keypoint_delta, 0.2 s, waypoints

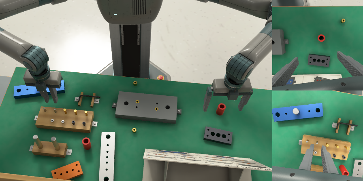R -343 1138 727, 0 100 1, 100 0 -9, 24. L 342 1128 682, 0 100 0, 100 0 3, 128. Base. Camera 2117, 0 83 56, 100 0 0

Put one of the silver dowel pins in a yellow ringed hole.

R498524499500500499500500497 L500500500 B500500500
